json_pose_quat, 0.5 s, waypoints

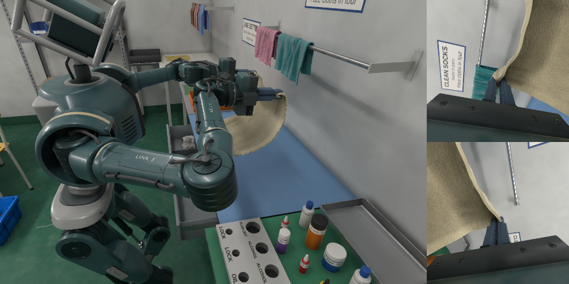R 552 -113 1228, 100 0 -7, 7 -1 100, 3. L 549 81 1227, 100 1 -6, -6 0 -100, 9. Base. Camera 239 -727 1472, 18 84 -52, 98 -21 0
{"right": {"position": [0.552, -0.113, 1.228], "rotation": [0.478, 0.520, 0.516, 0.485], "gripper": 0.003}, "left": {"position": [0.549, 0.081, 1.227], "rotation": [0.486, -0.518, 0.512, -0.483], "gripper": 0.009}, "base": [0.000, 0.000, 0.000]}

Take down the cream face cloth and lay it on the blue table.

{"right": {"position": [0.486, -0.112, 1.227], "rotation": [0.377, 0.599, 0.595, 0.382], "gripper": 0.005}, "left": {"position": [0.482, 0.081, 1.225], "rotation": [0.384, -0.598, 0.590, -0.383], "gripper": 0.007}}
